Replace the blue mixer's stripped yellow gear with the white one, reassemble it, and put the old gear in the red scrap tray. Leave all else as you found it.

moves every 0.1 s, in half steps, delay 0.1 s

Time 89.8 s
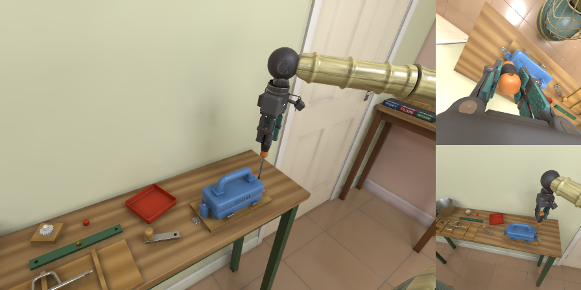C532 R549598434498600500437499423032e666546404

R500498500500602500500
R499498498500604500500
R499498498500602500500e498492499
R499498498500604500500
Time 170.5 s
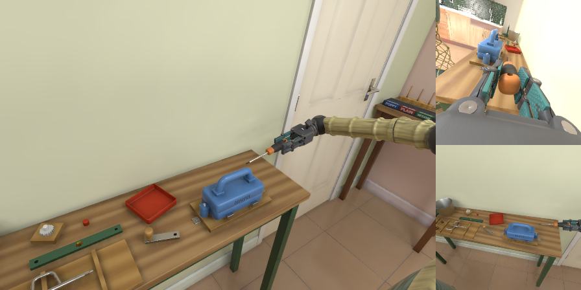C532 R577636479417516446446500584032e668578407

R502560501496500507500
R496550495499500502500
R494540493
R494532493500500500500
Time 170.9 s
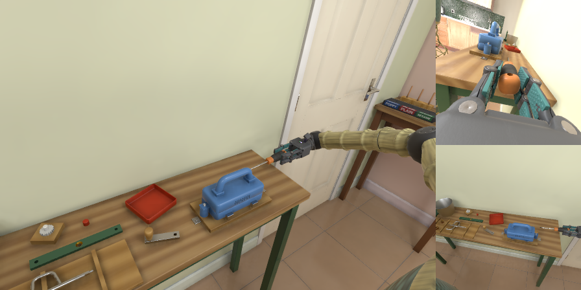C532 R579650482416508446445500584032e660585411

R496518495
hold
hold
hold
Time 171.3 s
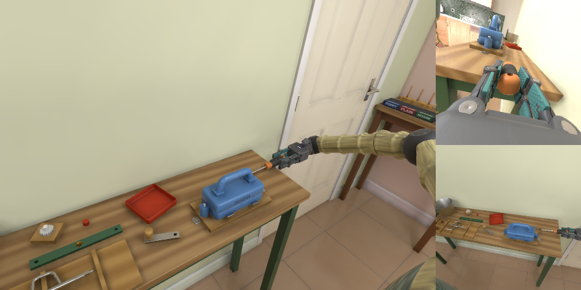C532 R579655482417508445445499584032e658587412

hold
R499502498
R499504498
R499508498
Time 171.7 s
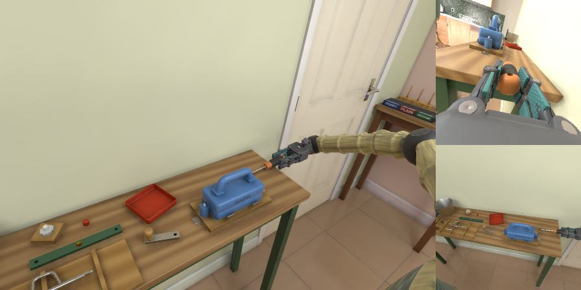C532 R579655481417508445445499584032e658588412

R500508500498502501500
R502508499
R502508499
R502506499
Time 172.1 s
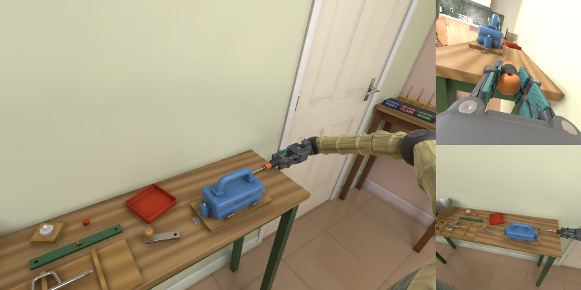C532 R578656481416508446446500584032e657589412

R502502499
hold
hold
hold
